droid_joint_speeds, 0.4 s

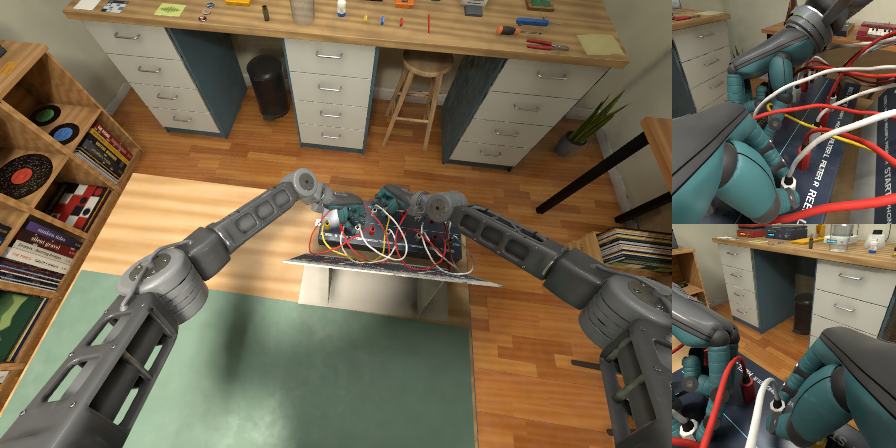R joints 56 40 -86 74 99 -21 9, 602 -120 72, -13 53 -84, 96 27 2, 3, tips 16 34 124, 17 58 125, 7 45 64, -10 43 57. L joints 56 10 -78 47 112 -52 -32, 545 -61 74, -47 -30 -83, -55 83 1, 1, tips 14 -35 124, 16 -58 125, 6 -44 65, -10 -42 58. Torso joints 473. Base. Head 0 65. Camera 221 0 795, 42 0 -91, 0 -100 0

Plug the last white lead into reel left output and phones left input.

[0.06, 0.01, -0.08, 0.02, 0.05, 0.03, 0.01, 0.86, -0.003, -0.027, 0.002, -0.004, 0.023, 0.002, -0.002, -0.005, 0.017, 0.000, -0.005, 0.016, 0.01, 0.00, 0.00, 0.00, 0.00, -0.01, 0.01, 0.85, -0.004, 0.041, 0.008, -0.006, -0.038, 0.010, 0.000, 0.001, 0.010, 0.000, 0.004, 0.023, 0.002, 0.000, 0.000, 0.000, 0.00, 0.00]
